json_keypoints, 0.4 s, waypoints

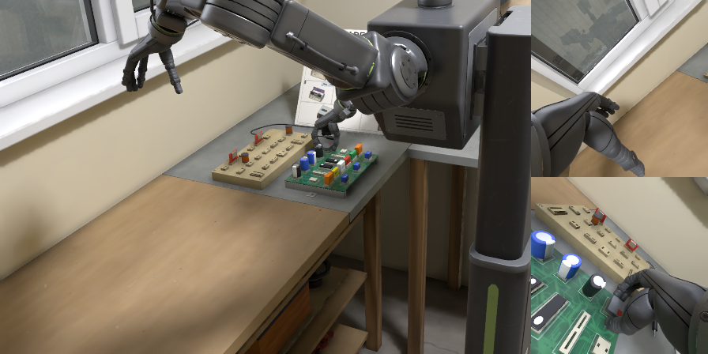R 459 -346 39, 0 3 -100, 100 -2 0, 34, tips 13 16 105, 20 62 105, 5 63 105, -8 34 53, -18 33 47. L 502 266 416, 0 0 -100, -100 0 0, 81, tips 13 10 103, 18 -89 104, 3 -90 105, -11 -90 102, -24 -88 86. Base. Camera -308 1170 796, 49 -75 -44, -86 -51 -9
{"right": {"points": [458.4, -349.9, 158.6, 431.9, -345.4, 38.6, 485.7, -346.6, 38.8], "thumb": [12.7, 16.0, 104.5], "index": [20.1, 62.2, 105.3], "middle": [5.2, 62.5, 104.9], "ring": [-8.4, 34.1, 52.8], "little": [-18.3, 33.3, 46.6]}, "left": {"points": [502.6, 266.1, 536.2, 452.1, 266.0, 416.3, 552.7, 266.1, 416.1], "thumb": [12.6, 10.3, 103.3], "index": [17.7, -89.0, 104.3], "middle": [3.4, -89.5, 105.2], "ring": [-10.6, -90.1, 102.1], "little": [-23.7, -87.9, 85.7]}, "base": [0.0, 0.0, 0.000]}

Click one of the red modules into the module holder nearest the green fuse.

{"right": {"points": [458.6, -349.7, 182.5, 432.1, -345.2, 62.5, 485.9, -346.4, 62.7], "thumb": [12.8, 16.1, 104.5], "index": [20.2, 62.3, 105.3], "middle": [5.7, 62.3, 104.9], "ring": [-8.4, 34.2, 54.3], "little": [-18.3, 33.2, 47.6]}, "left": {"points": [502.8, 266.3, 536.0, 452.2, 266.1, 416.2, 552.8, 266.2, 415.9]}, "base": [0.0, 0.1, 0.000]}
